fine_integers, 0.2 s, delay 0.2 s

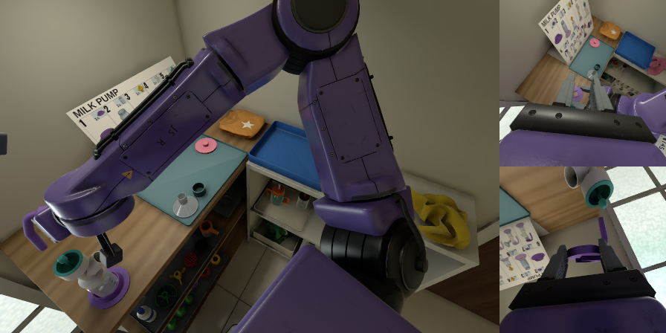R 495 26 1019, 68 30 -67, -25 95 17, 58. L 500 26 1203, 41 -58 -71, -82 -58 0, 32. Base. Camera 104 -56 1402, 45 -47 -76, -72 -69 0
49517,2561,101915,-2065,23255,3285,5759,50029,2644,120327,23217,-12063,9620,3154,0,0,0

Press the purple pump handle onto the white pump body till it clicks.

46170,7461,98757,-6585,22933,2711,4474,50035,2664,120329,23212,-12060,9624,3154,-8,0,-2
